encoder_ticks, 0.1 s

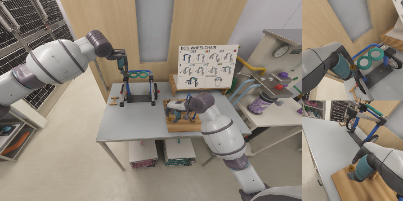R joints 17 28 -12 124 43 -84 -3, 526 -153 936, -5 8 -100, 81 58 1, 21, tips 21 29 153, 23 87 155, 9 54 93. L joints 82 45 -69 103 55 -69 48, 761 131 1137, 4 -9 -100, -98 18 -5, 10, tips 21 -36 153, 24 -78 154, 9 -56 79. Torso joints 557. Head -3 47. Camera 123 -4 1537, 68 -3 -73, -5 -100 0
2241,2370,1908,3464,2533,1093,2019,21,21,29,153,23,87,155,9,54,93,2983,2562,1265,3219,2668,1260,2593,10,21,-36,153,24,-78,154,9,-56,79,557,2015,2582

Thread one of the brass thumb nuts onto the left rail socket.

2243,2370,1908,3465,2533,1092,2019,21,22,29,153,22,87,155,9,54,93,2984,2562,1266,3220,2670,1257,2593,0,23,-44,151,25,-69,152,9,-55,79,556,2015,2582
